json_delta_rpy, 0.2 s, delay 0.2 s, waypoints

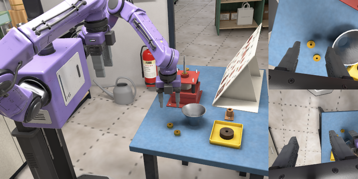R 340 -152 368, 0 0 -100, 0 100 0, 66. L 510 49 107, -1 7 -100, 100 10 0, 54. Base. Camera 634 -855 710, -24 83 -50, 97 22 -11

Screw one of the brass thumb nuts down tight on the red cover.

{"right": {"position": {"x": -0.1, "y": 0.9, "z": 0.3}, "rotation": {"roll": 0.0, "pitch": -0.1, "yaw": 0.2}}, "left": {"position": {"x": 0.6, "y": -21.4, "z": -51.4}, "rotation": {"roll": -4.0, "pitch": -0.1, "yaw": 15.0}}}
